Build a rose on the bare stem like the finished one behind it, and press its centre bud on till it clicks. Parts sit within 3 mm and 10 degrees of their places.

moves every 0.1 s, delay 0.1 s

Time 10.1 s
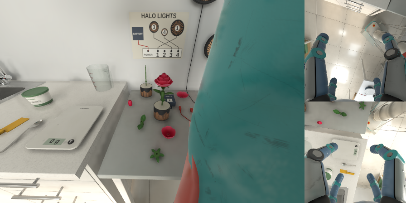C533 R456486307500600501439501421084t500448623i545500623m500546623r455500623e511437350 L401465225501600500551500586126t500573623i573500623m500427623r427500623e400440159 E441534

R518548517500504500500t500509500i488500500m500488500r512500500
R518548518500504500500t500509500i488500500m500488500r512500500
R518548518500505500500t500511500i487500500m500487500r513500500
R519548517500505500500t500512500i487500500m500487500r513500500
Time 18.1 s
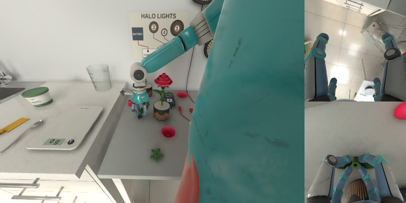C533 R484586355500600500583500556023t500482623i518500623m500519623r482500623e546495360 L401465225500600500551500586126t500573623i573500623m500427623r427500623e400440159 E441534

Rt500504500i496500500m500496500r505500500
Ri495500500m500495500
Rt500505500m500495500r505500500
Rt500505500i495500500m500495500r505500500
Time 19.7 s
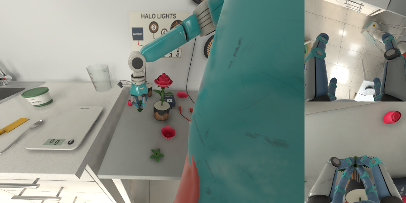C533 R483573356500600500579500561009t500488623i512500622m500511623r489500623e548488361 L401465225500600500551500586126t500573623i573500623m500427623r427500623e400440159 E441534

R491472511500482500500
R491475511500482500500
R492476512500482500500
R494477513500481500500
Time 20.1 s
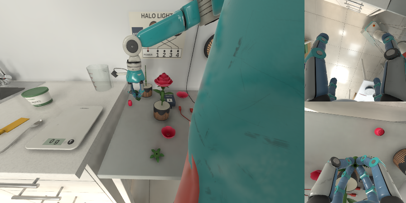C533 R479561360500600500561500579009t500488623i512500622m500511623r489500623e547481363 L401465225500600500551500586126t500573623i573500623m500427623r427500623e400440159 E441534

R495477514500481500500
R497477515500482500500
R499478516500482500500
R501478516500481500500
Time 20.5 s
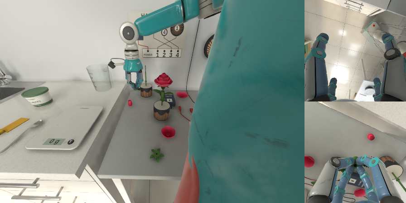C533 R477552367500600500537500593009t500488623i512500622m500511623r489500623e547477363 L401465225500600500551500586126t500573623i573500623m500427623r427500623e400440159 E441534

R502479517500481500500
R503479518500482500500
R503479518500482500500i489499494r513499493
R503480518500481500500
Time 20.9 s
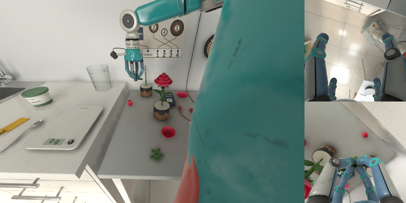C533 R478542375499600500506500600009t500488623i512500622m500511623r489500623e548472363 L401465225500600500551500586126t500573623i573500623m500427623r427500623e400440159 E441534

R504481519500481500500
R505483519500482500500
R505485520501482500500i489499494r513499493
R506486520501481500500i489499494r513499493
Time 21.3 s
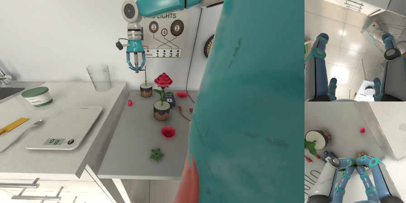C533 R479536383499600500482500598009t500488623i512500622m500511623r489500623e548470363 L401465225500600500551500586126t500573623i573500623m500427623r427500623e400440159 E441534

R507488521500481500500i489499494r513499493
R507490522500481499500i489499494r513499493
R507492522500482499500i489499494r513499493
R507493523501482500500i489498495r513498493
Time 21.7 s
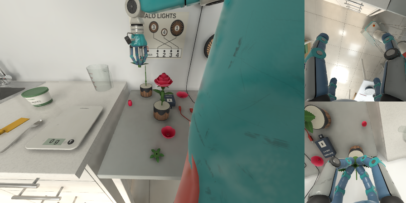C533 R482531392500600500455500589009t500488623i512500622m500511623r489500623e548469363 L401465225500600500551500586126t500573623i573500623m500427623r427500623e400440159 E441534

R509495523501481500500i489498495r513498493
R510497524500481500500i489498494r513498493
R510498524500482500500i488498494r513498493
R509499524500482500500i488498494r513498493e492501501
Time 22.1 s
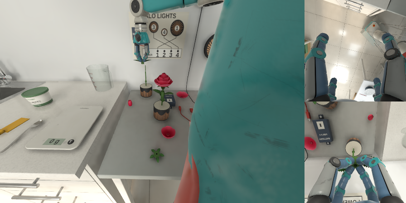C533 R485530403500600500433500574009t500488623i512500623m500511623r489500623e546469363 L401465225500600500551500586126t500573623i573500623m500427623r427500623e400440159 E441534

R508499521501484500500i489498494r513498493e491501501
R506499515501488500500i489498494r513498493e493501501
R505499509500493500500i489498494r513498493
R503498503500497500500i489498494r513498493
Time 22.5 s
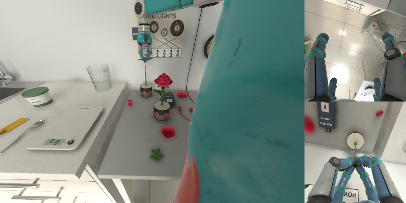C533 R488530411500600500418500558009t500488623i512500623m500511623r489500623e543470363 L401465225500600500551500586126t500573623i573500623m500427623r427500623e400440159 E441534

R501499500i489498494r513498493
Ri489498494r513498493
Ri489498494r513498493
R500501499i489498494r513498493
R499504497i489498494r513498493
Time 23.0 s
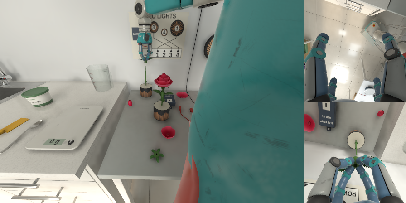C533 R488530411500600500418500557009t500488623i512500623m500511623r489500623e542470363 L401465225500600500551500586126t500573623i573500623m500427623r427500623e400440159 E441534

R499506497i489498494r513498493
R500507498i489498494r513498493
R500506499i489498494m500489494r513498493
R501506500i489498494r513498493
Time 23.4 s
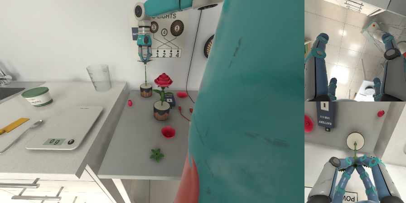C533 R488533411500600500418500557009t500488623i512500623m500511623r489500623e542472363 L401465225500600500551500586126t500573623i573500623m500427623r427500623e400440159 E441534

R501510500i489498494r513498493
R501517499i489498494r513498493
R501524499i489498494r513498493
R501530500i489498494r513498493
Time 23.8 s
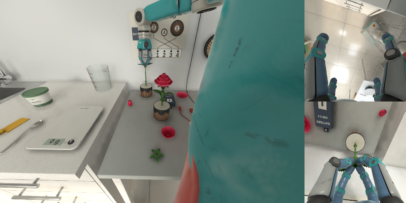C533 R487539411500600500418500557009t500488623i512500623m500511623r489500623e542474363 L401465225500600500551500586126t500573623i573500623m500427623r427500623e400440159 E441534

R501534500i489498494r513498493
R501534499i489498494r513498493
R501528499t500509495i489497494r513498493
R501521499i489497494r513497493
